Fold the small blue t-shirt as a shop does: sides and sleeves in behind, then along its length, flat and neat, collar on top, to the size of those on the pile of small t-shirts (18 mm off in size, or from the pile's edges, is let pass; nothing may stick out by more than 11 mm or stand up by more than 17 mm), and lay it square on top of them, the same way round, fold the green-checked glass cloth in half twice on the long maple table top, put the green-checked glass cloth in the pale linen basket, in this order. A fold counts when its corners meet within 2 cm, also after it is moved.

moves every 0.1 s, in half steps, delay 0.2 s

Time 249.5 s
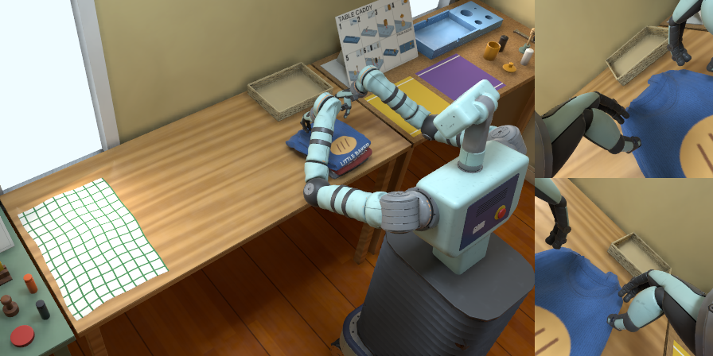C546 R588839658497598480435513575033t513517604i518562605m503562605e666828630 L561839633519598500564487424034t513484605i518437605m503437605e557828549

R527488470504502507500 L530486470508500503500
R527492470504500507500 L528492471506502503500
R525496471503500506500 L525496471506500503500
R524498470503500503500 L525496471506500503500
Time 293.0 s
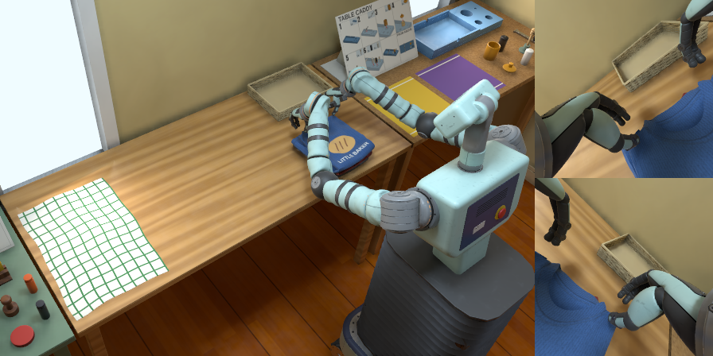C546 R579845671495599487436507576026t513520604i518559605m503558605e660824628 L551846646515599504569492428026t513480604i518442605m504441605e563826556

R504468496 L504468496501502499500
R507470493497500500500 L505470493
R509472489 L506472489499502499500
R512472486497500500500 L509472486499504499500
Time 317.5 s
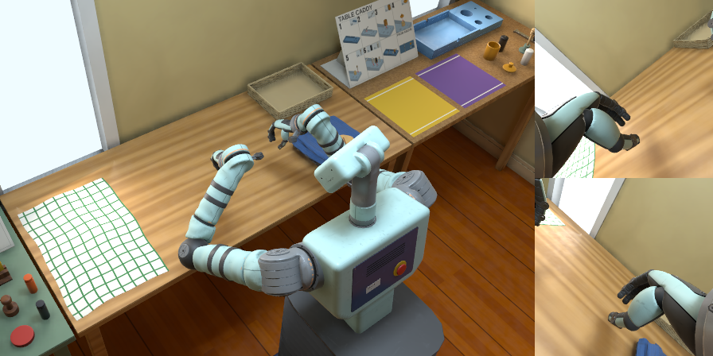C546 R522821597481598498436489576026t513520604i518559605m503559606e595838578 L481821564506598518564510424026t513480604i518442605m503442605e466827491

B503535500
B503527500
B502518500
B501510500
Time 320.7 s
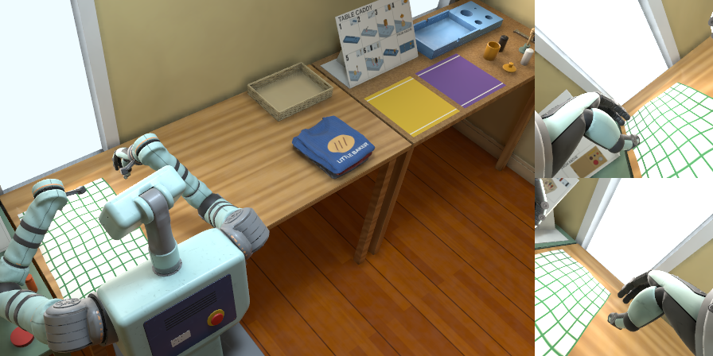C546 R404822562481598498436489576029t513519604i518560605m503560605e475838540 L362822529505598517564510423028t513481604i518440605m503440605e346827453

R480508516503502497500 L472508517496502504500
R477512519502500496500 L470512517496500504500
R475514520502502496500 L465514516496500504500
R475514520 L465516516496502504500
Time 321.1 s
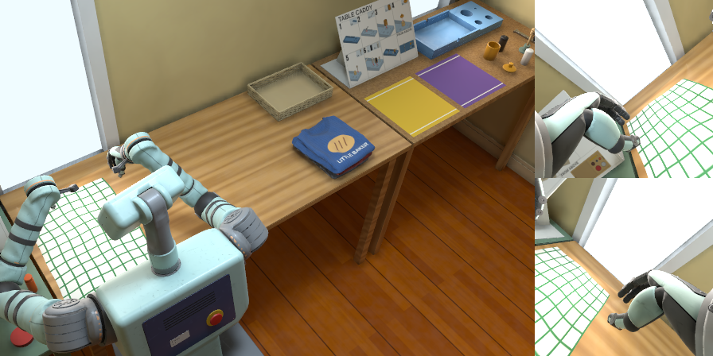C546 R399824566484599499437491577030t513518604i518560605m503560605e473836540 L356824533504599514563509423030t512482604i518440605m503440605e346827453

R474516519500502497500 L467516517496502504500
R477518519502502496500 L468516516
R477518519502502496500 L470516514497500503500
R478518517 L470518514496502504500
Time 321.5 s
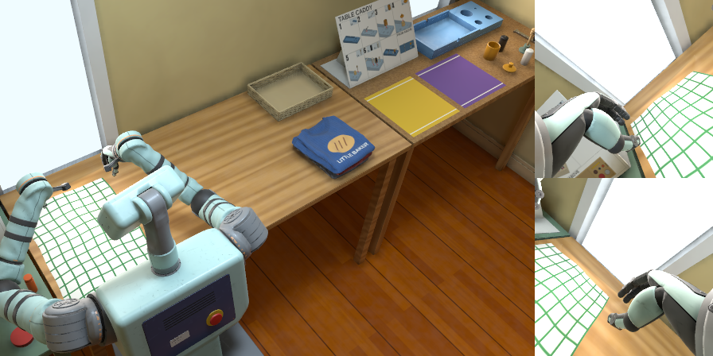C546 R393829571487599499438493578030t513518604i518561605m503560605e470834541 L348829537501599510562507422030t512482604i518440605m503440605e346827453

R479520519501502499500 L471520516496502504500
R479520519502502496500 L473520514496500504500
R479520519502502496500 L473520514496500504500
R481520518503502497500 L473520514496502504500
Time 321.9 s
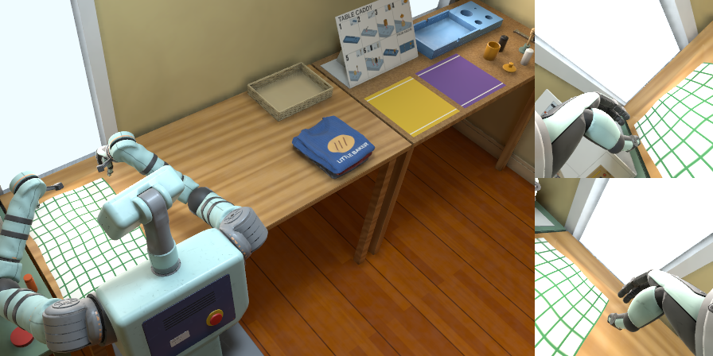C546 R388834575490599500439494579030t513518604i518561605m503560605e468832541 L341834541499600507561506421030t512482604i518440605m503440605e346826453

R482522516501502499500 L474522513
R481524518500502497500 L474524513499500501500
R481526520 L474524513499500501500
R481526520 L471526513499500501500
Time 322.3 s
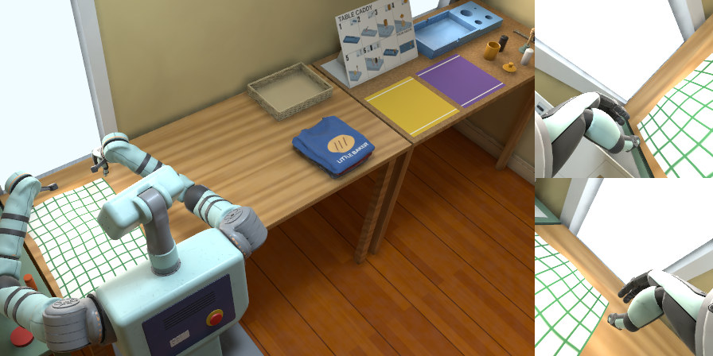C546 R383840580493600501440495580030t513518604i518561605m503560605e465830541 L334840544497600504560505420030t512482604i518440605m503440605e346825455

R481526520500500500500 L471528513499502501500
R482530519501502499500 L473530514
R482532519501502499500 L475530515499500501500
R484532518 L478532512
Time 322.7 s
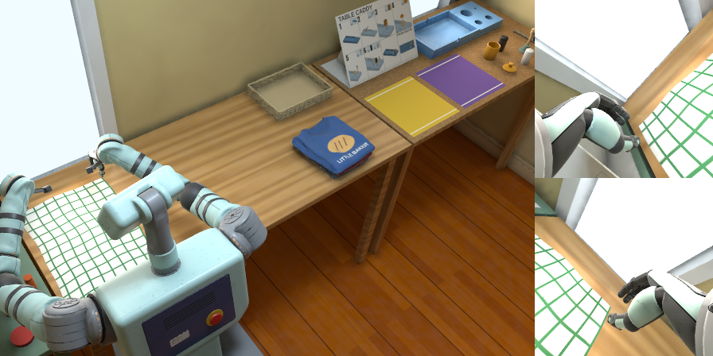C546 R379847585495600501440496580030t513518604i518561605m503560605e462827541 L327846548497600502559503419030t512482604i518440605m503440605e347825456

R487532512499500499500 L481534509499500501500
R490532509 L486534508499502501500
R494534508501502499500 L491534505499502501500
R498534504 L496532501
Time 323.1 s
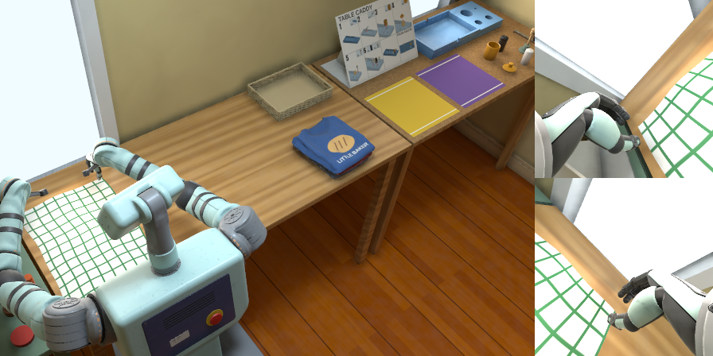C546 R375855589496600500441498581030t513518604i518561605m503560605e458824540 L322855551496600500559502419030t512482604i518440605m503440605e348824458

R500532500 L500530500
R501528499 L501528499
R503524497 L501524499
R503518497 L501518499
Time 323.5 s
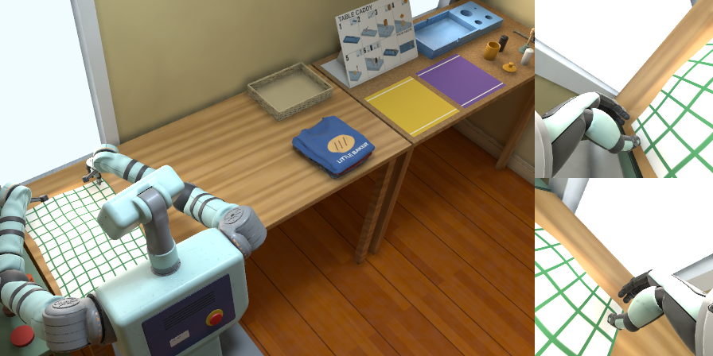C546 R374863590497600501442498581030t513518604i518561605m503560605e456824539 L321863552496600500558502419030t512482604i518440605m503440605e350825459

R503510497 L503510497
R503504497 L503502497
hold
hold
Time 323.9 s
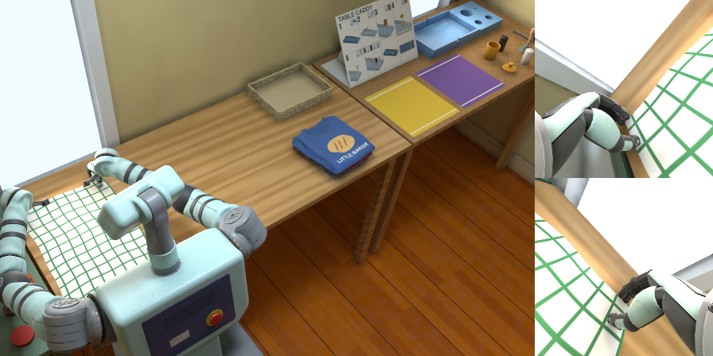C546 R374866590497600501442497581029t513519604i518561605m503560605e456825538 L321866552496600500559502419029t512481604i518440605m503440605e351827459

Rt500498501
Lt500502501
hold
R503500497
R504494499 L503494500
R504488499 L504488499
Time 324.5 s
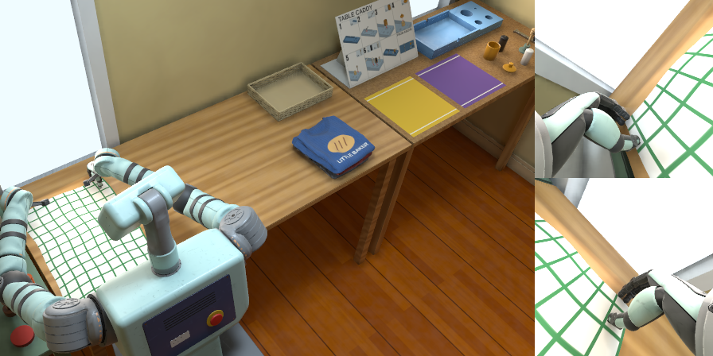C546 R374866590497600501442498581029t513519604i518561605m503560605e456825538 L321866552496600500559502419029t512481605i518440605m503440605e351827460

R504484499t500498500 L507486499t501502500
R510484499t500499500 L510484499t501500500
R513488499t500500499 L511488500
R514496501 L514494501t500499500
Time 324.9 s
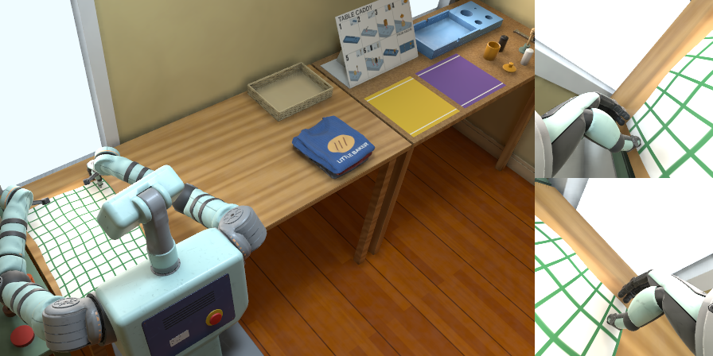C546 R374865590497600501442498581031t513517605i518561605m503560605e456825538 L321865552496600500559502419031t513483605i518440605m503440605e351827460

R511502500t500501500 L511502500
R508506500 L508506500
R504508499 L504506499
R503506497 L503506497
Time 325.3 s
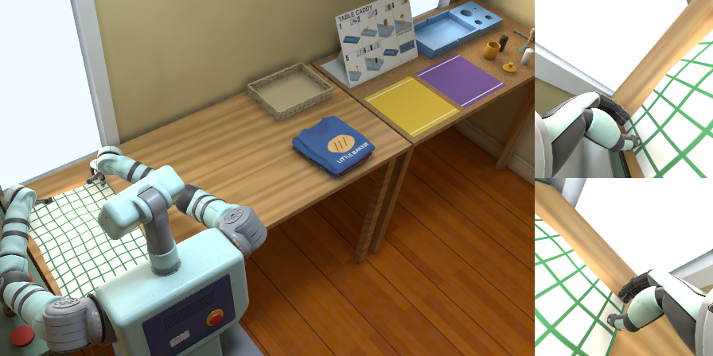C546 R376865591497600501442497581030t513518604i518561605m503560605e458827539 L323865553496600500559502419030t513482605i518440605m503440605e351827460

R503504497 L503504497
hold
L501502499
Lt500501500
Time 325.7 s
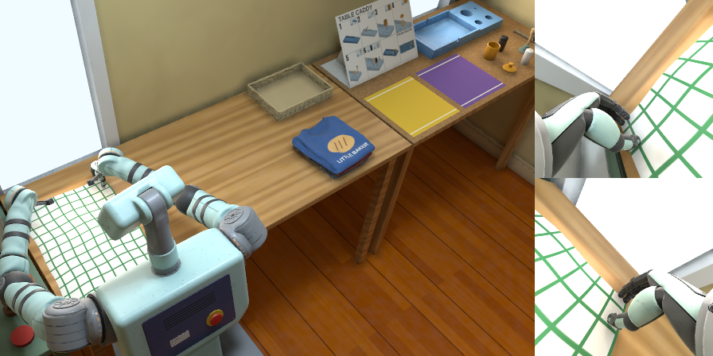C546 R376866591497600501442497581029t513519605i518561605m503560605e459827539 L324866552496600500558502419029t513481605i518440605m503440605e352828460

Rt500499500
Lt500501499
hold
Rt500499500 Lt501501500
Rt500502500i500498500m500498500 Lt501499500i500502500m500503500
R504502496t500504500i500496500m500496500 L502500496t501496501i500504500m500505500
R506502495m500496500 L503500494i500504500m500505500
R506500495t500504500i500496500m500496500 L505500493i500505500m500506500
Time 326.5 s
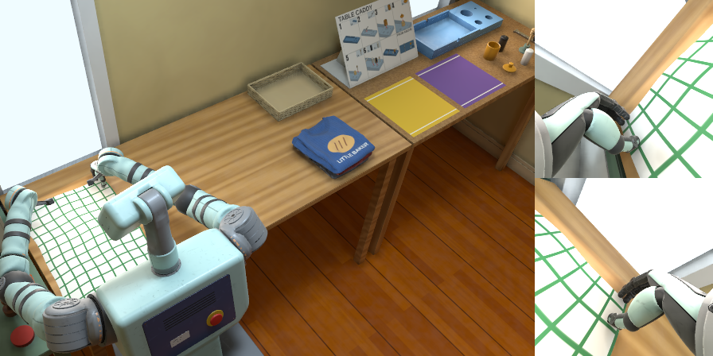C546 R376866591497600501442498581029t513518604i518560605m503560605e458827539 L324866553496600500558502419029t512482604i518440605m503440605e352827460

R506500495t500504500i500496500m500496500 L505502493t500495500i500505500m500506500
R505500493i500496500m500496500 L505502493t500496500i500505500m500506500
R505500493t500503500i500496500m500496500 L503502492t500496500i500505500m500506500
R506500495t500503500i500496500m500495500 L505502493t500496500i500505500m500506500
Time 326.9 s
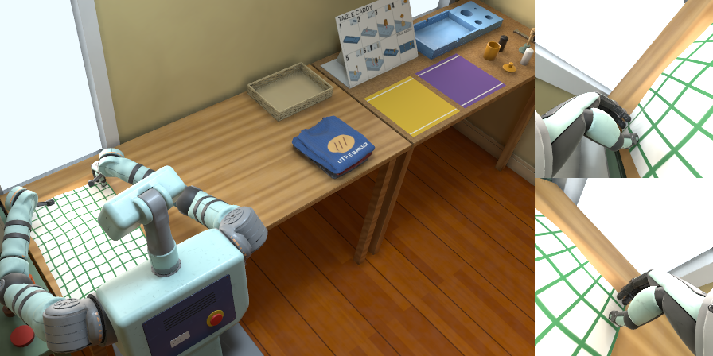C546 R377866590497600501442498581019t513523604i518555605m503555605e460828539 L325866552496600500558502419018t512477605i518446605m503447606e351828459

R506500495t500503500i500496500 L505502493t500496500i500505500m500506500
R506500495i500495500m500495500 L505502493t500496500i500505500m500506499
R506500495t500502500i500495500m500495500 L505502493t500496500i500505500m500506499
R505500493t500502501i500495500m500495500 L503502494t500496500i500506500m500506500
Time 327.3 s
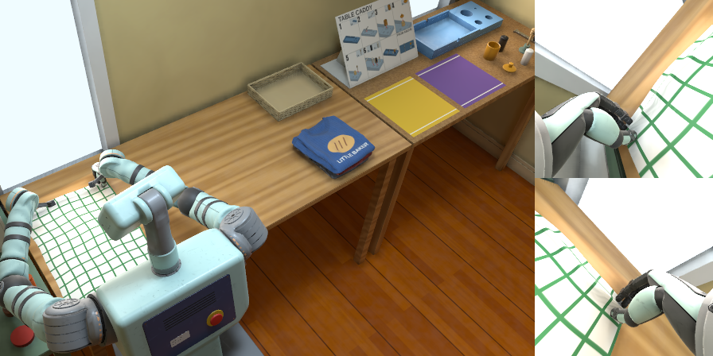C546 R378866589497600501442497581010t513528604i518551605m503550605e461830538 L325866551496600500558502419007t512472604i518451605m503454606e351829458

Rt500502501i500495500m500495500 Lt500496500i500506499
Rt500503501i500495500m500495500 L502502496t500495500i500506499
Rt500504500i500495499m500495500 Li500506498
Rt500506500i500494499m500494500 Lt501493498i499506498m501504498
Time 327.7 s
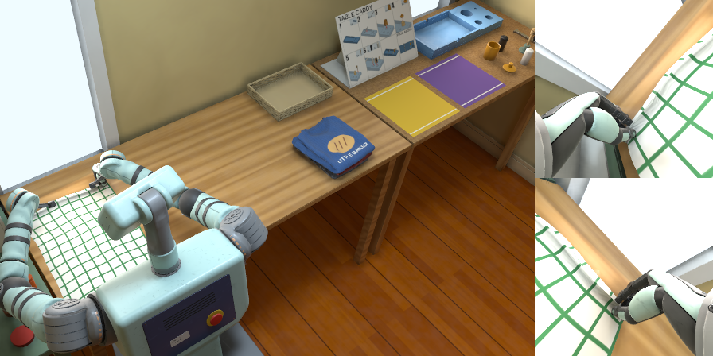C546 R378866588497600501442497581002t513531604i518545606m503545605e461830538 L326866550496600500558503419000t512470605i518456606m503460606e351830457

Rt500504499i500498499m500498499 Lt501487495i499509496m501506497
Rt500509497i499494498m500496498 Lt502482493i498512495m501507496
Rt501516495i498490496m501494497
Rt501519493i498488495m501493497
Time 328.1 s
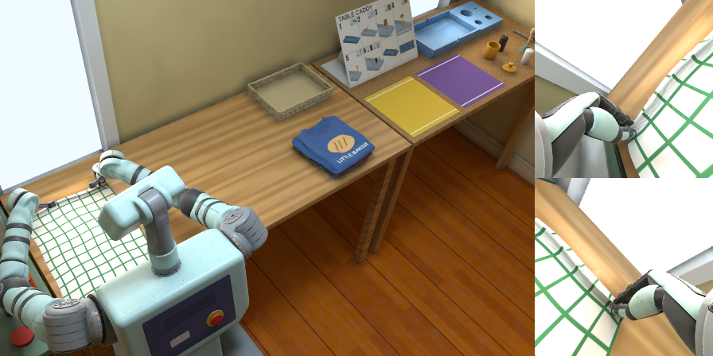C546 R378866588497600501442497581000t513531606i518542606m503542606e461830538 L326866550496600500558503419000t513469605i518457606m503460606e351830457

L500502497t502483494
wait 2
R506498500 L500496497
R506490500 L502490496
R506482497503500500500 L503482494501500501500
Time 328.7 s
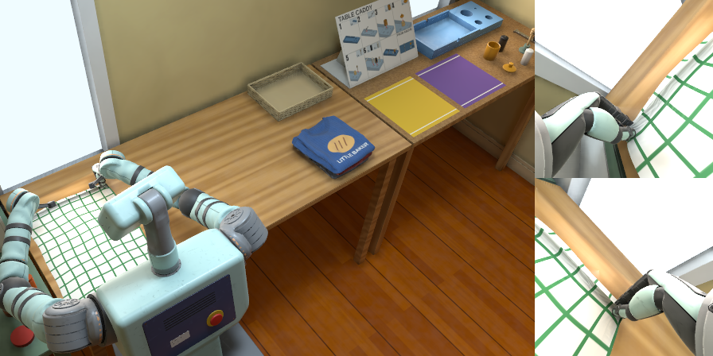C546 R378866588497600501442497581000t511531605i515542605m503541606e461830538 L326866550496600500558503419000t512469605i517457606m502461606e351830457

R507474493504500502500 L503476492503500503500
R509472492503500503500 L505472490504500504500
R507474493503500503500 L505472490
R507476493504500502500 L506476492503500503500
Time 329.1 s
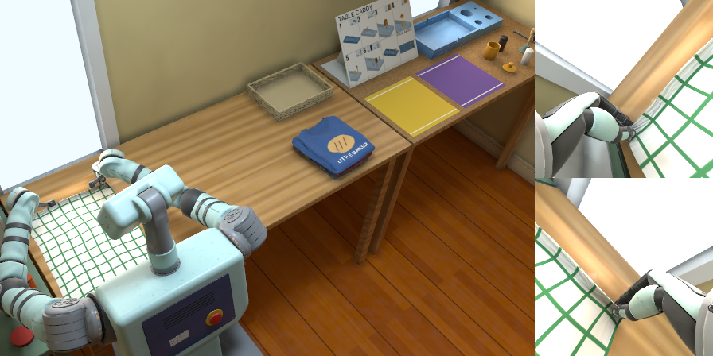C546 R379863587496600502441496581000t511531605i515542605m503541606e463831539 L326864549495600501558504419000t512468605i517457606m502461606e350830456

R509476492506500503500e511500506 L507476490504500502500
R510476491 L508476488504500502500
R512476489503500503500 L508476488504500504500
R512478486503500503500 L509478486504500504500
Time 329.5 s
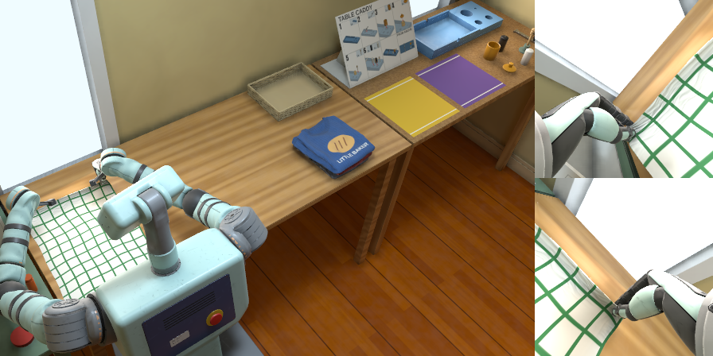C546 R380858586494600505442492581000t511531605i515542605m503541606e465832539 L327858548493600504558507419000t512468605i517457606m502461606e349831454

R512478486504500502500 L509478486
R510482491504500502500 L508482488501500501500
R509488492 L506486492
L503492494501500501500e494496497
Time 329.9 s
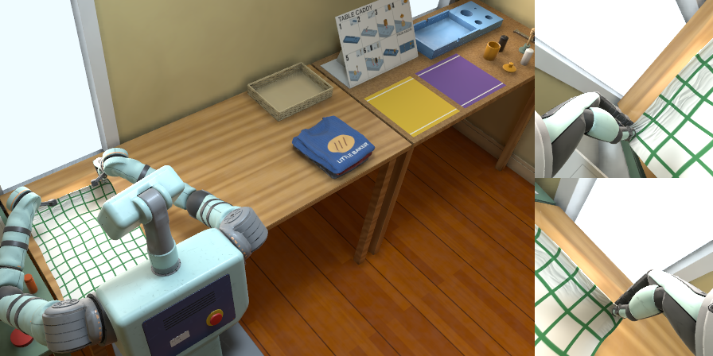C546 R382854584492599508442489581000t511531605i515542605m503541606e467834539 L329854545491599507558511419000t512468605i517457606m502461606e348832451

hold
R501496499
hold
hold
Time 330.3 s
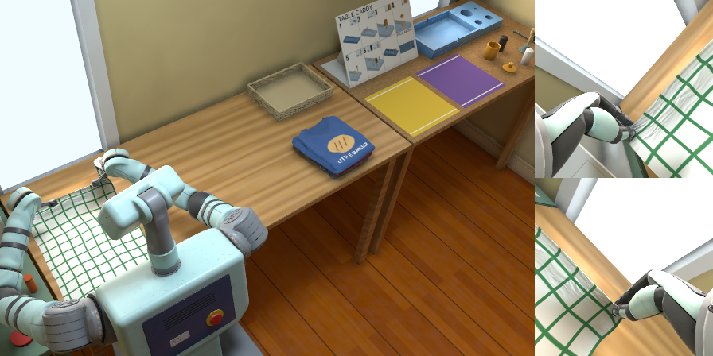C546 R382853583492599509442488581000t511531605i515542605m503541606e468835539 L330853544490599508558512419000t512468605i517457606m502461606e347831450

R504490496501500501500 L503490494
R509484492 L506484492501500501500
R510476488501500501500 L509478486
R512472484503500503500 L511470482503500500500
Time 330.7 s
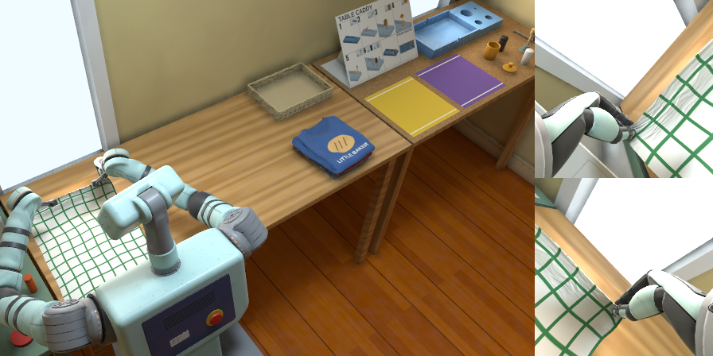C546 R383852582491599509442487580000t511531605i515542605m503541606e468835539 L330852544490599508558512419000t512468605i517457606m502461606e347831450

R513470482 L511468482504500502500
R515468484501500501500 L512468481504500502500
R513466482504500502500 L512468481
R513466482 L513466482503500500500
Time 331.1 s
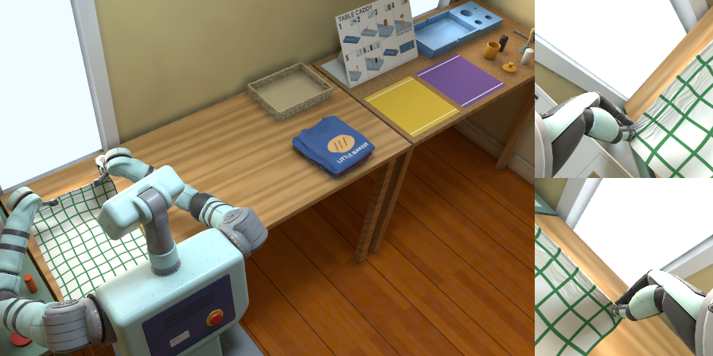C546 R385846579489599511442485580000t511531605i515542605m504541606e469836539 L332846541489599511558515420000t512468605i517457606m502461606e346832447

R515468484501500501500 L513466482
R513468482503500503500 L512468481503500500500
R513468482e503496503 L511466482504500502500
R513468482501500501500 L511466482
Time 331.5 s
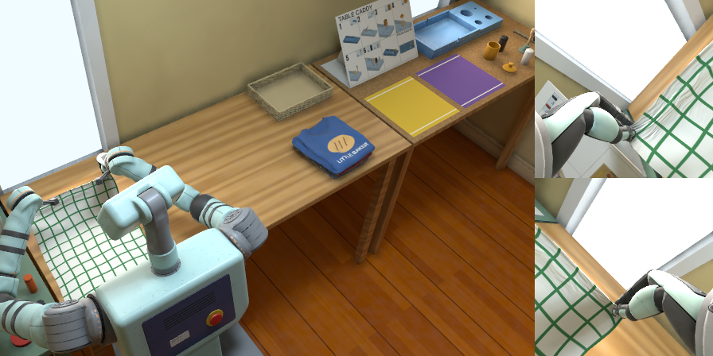C546 R387840575488598513442483580000t511531605i515542605m504541606e470837539 L335839537489599513558517420000t512468605i517457606m502461606e345832445

R513468482503500500500 L513468482501500501500
R513470485504500502500 L512470484504500502500
R510474488 L509474486
R509482489 L506480489
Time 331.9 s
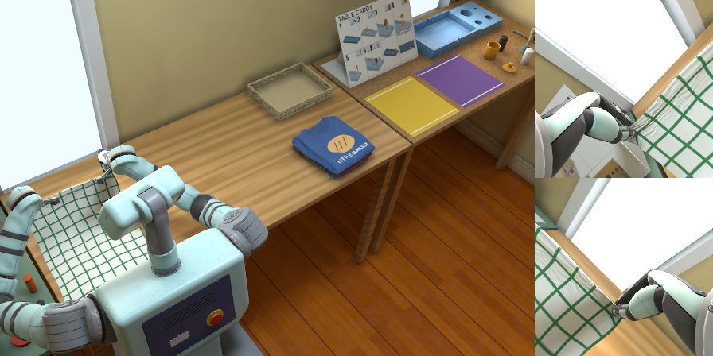C546 R390833572487598515443480580000t511531605i515542605m504541606e470837538 L337833533488598515557520420000t512468605i517457606m502461606e344831444

R506488495 L505488493
hold
hold
hold
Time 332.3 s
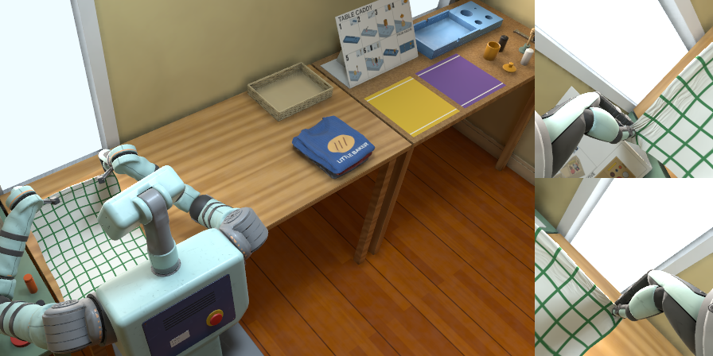C546 R391830570486598516443479579000t511531605i515542605m504541606e469837538 L338830532488598516557520421000t512468605i517457606m502461606e343830444

B498500500
B490500500
B476500500
B462500500
B452500500
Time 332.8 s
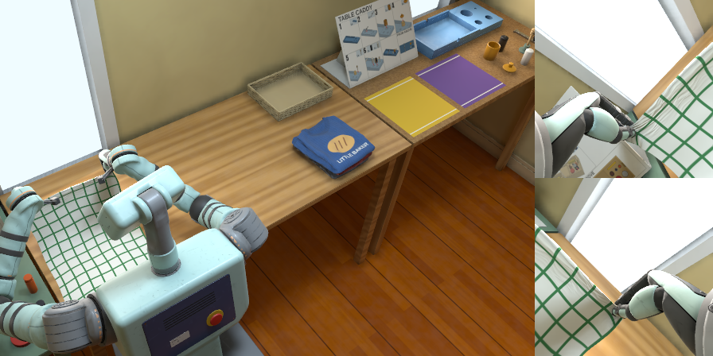C546 R391831570487598515443480579000t511531605i515542605m504541606e470837536 L339831531488598516557520421000t512468605i517457606m502461606e344830442

B445500500
B442500500
L497500503500500500500 B444500501
B450500501
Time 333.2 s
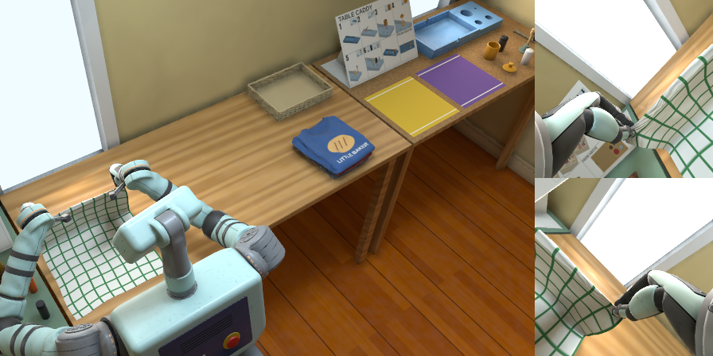C546 R404830552486598516443479579000t511531605i515542605m504541606e482837520 L351830513488598517557521421000t512468605i517457606m502461606e356830426

B460500500
B473500500
B488500500
hold
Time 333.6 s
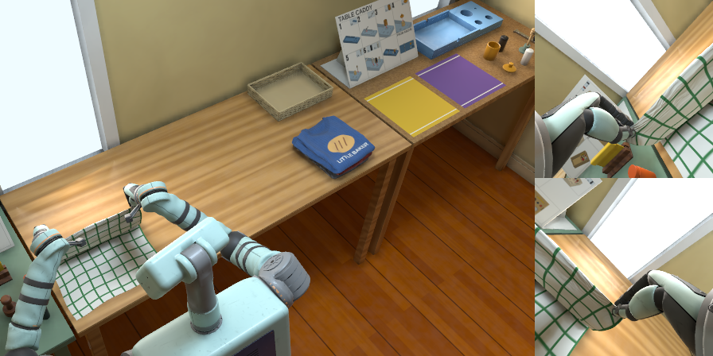C546 R417829533486598516443479579000t511531605i515542605m504541606e494837502 L364830495488598517557521421000t512468605i517457606m502461606e368830408

hold
hold
hold
hold
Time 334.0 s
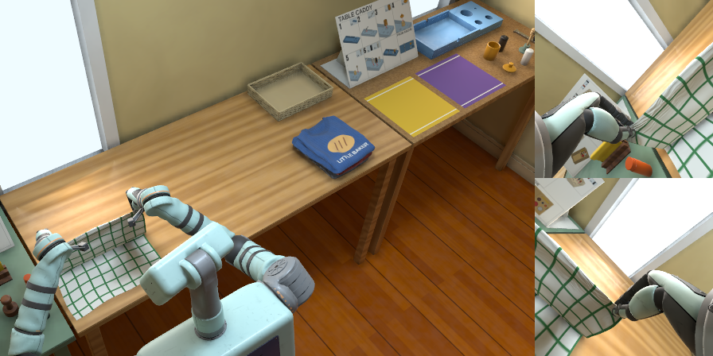C546 R417831533487598515443480579000t511531605i515542605m504541606e496837500 L365831494488598516557520421000t512468605i517457606m502461606e370830405

hold
hold
hold
hold
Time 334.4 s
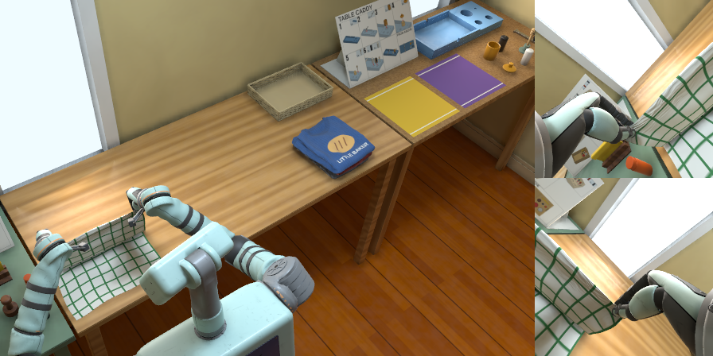C546 R418830531486598516443479579000t511531605i515542605m504541606e496837500 L365830493488598517557521421000t512468605i517457606m502461606e370830405

R503496497 L503496497
hold
R504498496 L504498496
R507502493501500501500 L506500492501500501500
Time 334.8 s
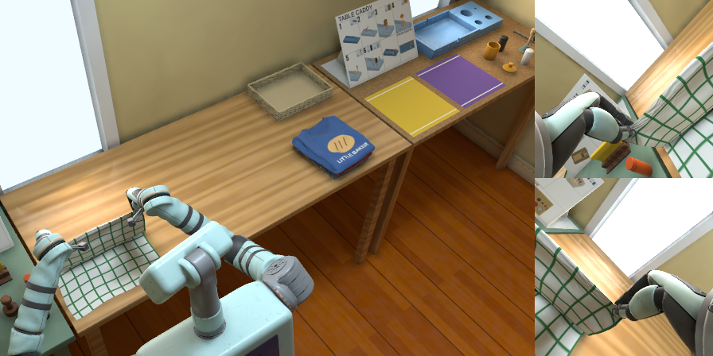C546 R418830532486598516443479579000t511531605i515542605m504541606e496837500 L365830493488598517557521421000t512468605i517457606m502461606e370831405

R510504488504500502500 L509504489503500503500
R513506482506500503500 L512508484506500503500
R516510479507500505500 L516510479507500505500
R519514477507500505500 L518512478507500505500
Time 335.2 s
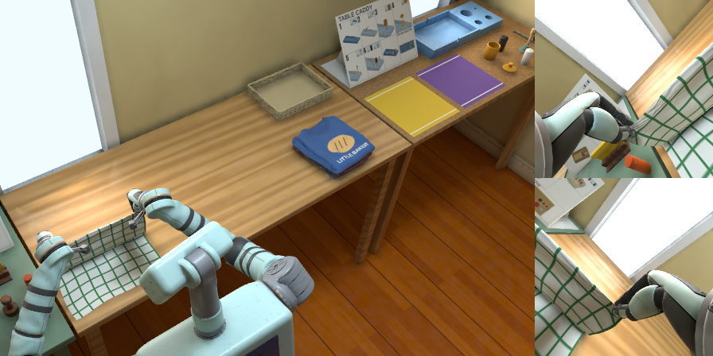C546 R419831530486597517443478579000t511531605i515542605m504541606e497839499 L366831492487598518557522421000t512468605i517457606m502461606e370832404

R518516475507500505500 L519514477507500505500
R518518475507500505500 L519516477507500507500
R519518477508500506500 L518518478507500507500
R518518478510500505500 L516518479507500505500
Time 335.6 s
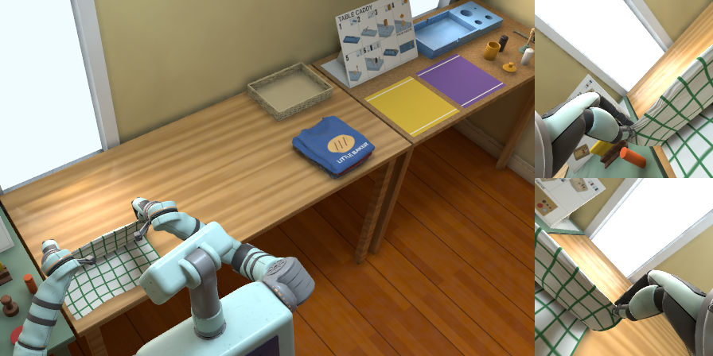C546 R422834526482596522444472578000t511531605i515542605m504541606e502844497 L369834488484596523556528422000t512468605i517457606m502461606e371837398

R518518478508500503500 L516518479507500505500
R516520479507500505500 L516520479508500506500
R515520478507500505500 L515522478507500505500
R516520479507500505500e530512497 L515520478507500505500
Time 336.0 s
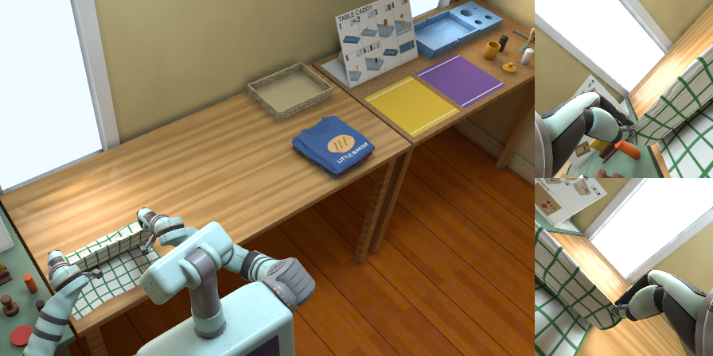C546 R425839521479593529445464576000t511531605i515542605m504541606e509849494 L373839483479594528555535424000t512468605i517457606m502461606e373841391

R516522479505500506500e533510497 L515522481505500506500
R515524481504500504500 L515524484505500506500
R513524482506500503500 L513524482507500505500
R515526484507500505500 L515526481506500503500
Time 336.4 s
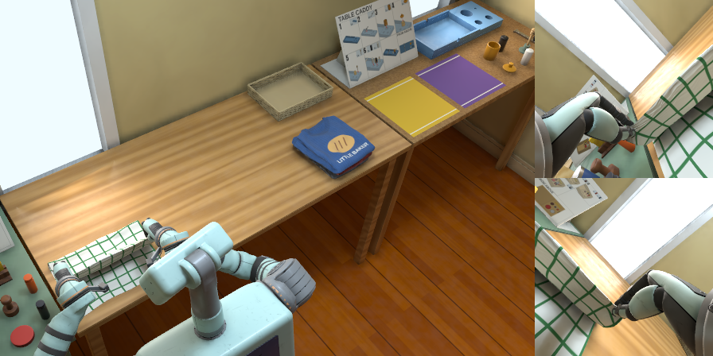C546 R428844517475591534447458574000t511531605i515542605m504541606e515852492 L376844479476591533553541426000t512468605i517457606m502461606e375845383

R513526482507500505500 L513524482505500506500
R512526484507500505500 L512526484505500506500
R512528486505500506500 L511526485507500505500e505504473
R512528486504500504500 L510526488506500503500
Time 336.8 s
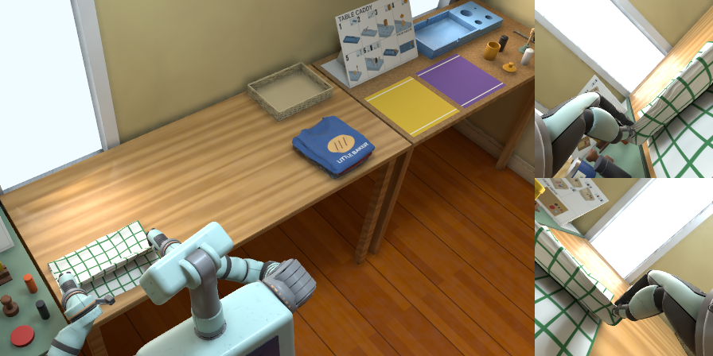C546 R431850513473588538448453571000t511531605i515542605m504541606e522855490 L378850475472588538552547428000t512468605i517457606m502461606e377848376

R510528488506500503500 L510528488506500503500
R510526491506500503500e521500499 L509528489506500503500
R509524492503500503500e520498501 L507524490503500503500
R506522492503500503500 L506520492503500503500
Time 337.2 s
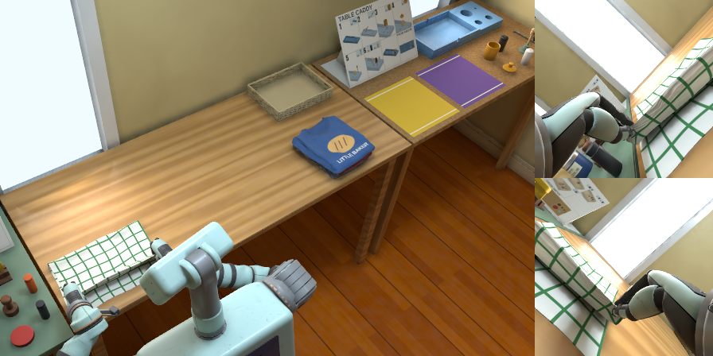C546 R433857510470586542450448569000t511531605i515541605m504541606e528857488 L380857473470586542551552431000t512468605i517457606m502461606e379850370

R506516495 L506516495
R504510496 L504512496501500501500
R503504497 L503504497
hold
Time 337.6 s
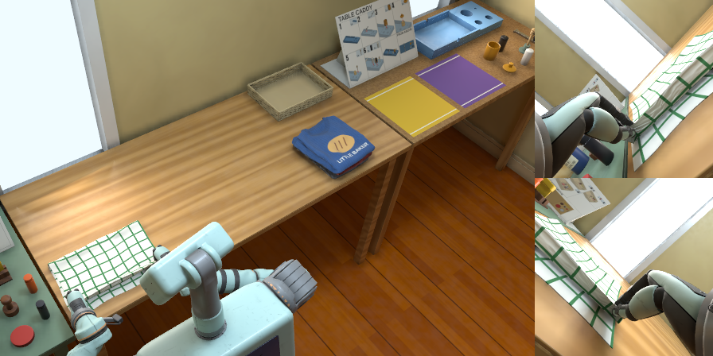C546 R434862509468584544451446568000t511531605i515541605m504541606e531857487 L381862471468584544550554432000t512468605i517457606m502461606e381851367

hold
R501498499501500501500
hold
hold
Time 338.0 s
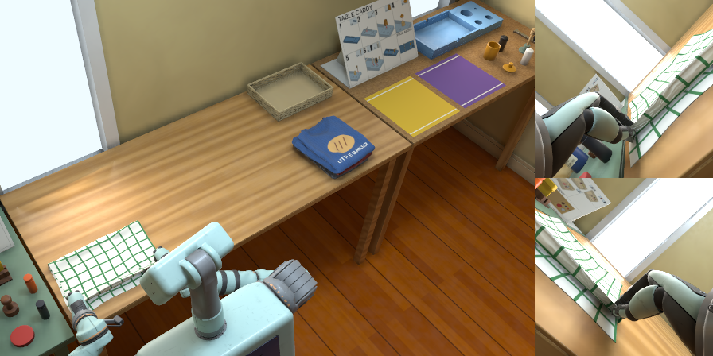C546 R434863508468584544451446568000t511531605i515541605m504541606e531857486 L382863471468584544549554432000t512468605i517457606m502461606e381851366

L500498500
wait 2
R501492499 L501492499
R501486499499500499500 L501488499
R500482500 L500484500499500499500
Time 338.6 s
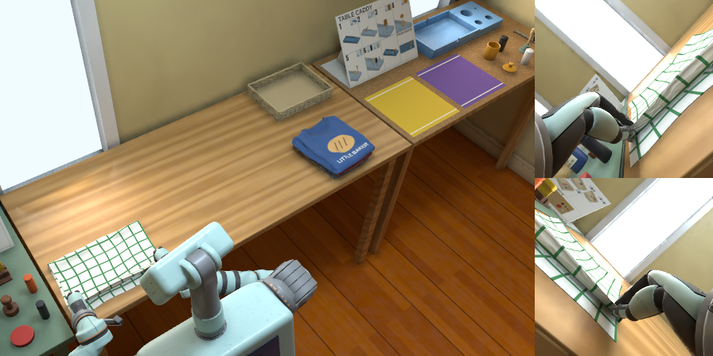C546 R434863508468584544451445568000t511531605i515541605m504541606e532857486 L382863471468584544549554432000t512468605i517457606m502461606e381851366

R501480501499500499500 L500480500
R501478501 L500476500499500499500
R501474501499500499500 L499472501e488492514
R499470501497500497500e484494509 L497470503496500498500
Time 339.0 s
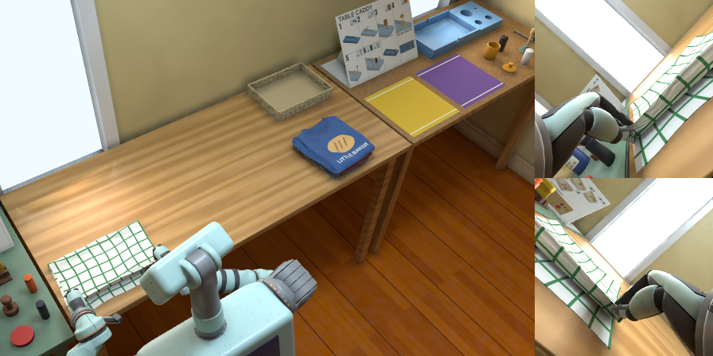C546 R434860509469585543450447569000t511531605i515541605m504541606e530857486 L381860471469585543550553432000t512468605i517457606m502461606e381851367

R497466503497500497500 L497466503
R497464506496500498500 L497464503497500497500
R497462506494500497500 L497462506496500496500
R495458507496500496500 L495458510493500495500
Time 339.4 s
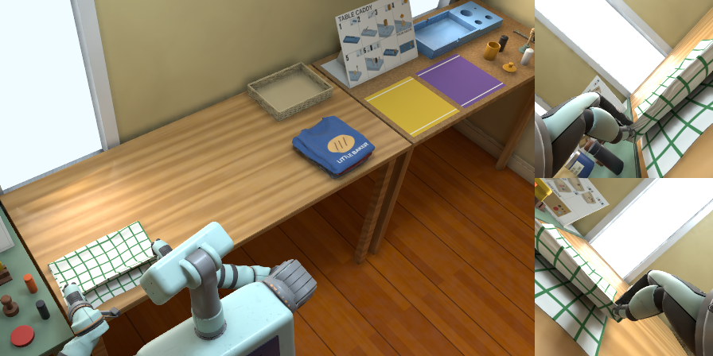C546 R434854509470586542449449569000t511531605i515541605m504541606e527857488 L381855472470586541550551430000t512468605i517457606m502461606e379849371

R494456511495500494500 L492454512493500495500
R491456514493500495500e460488512 L490454512493500495500
R489454515493500495500 L488456514493500495500e484482542
R488456516493500495500 L488456516493500495500e485478543
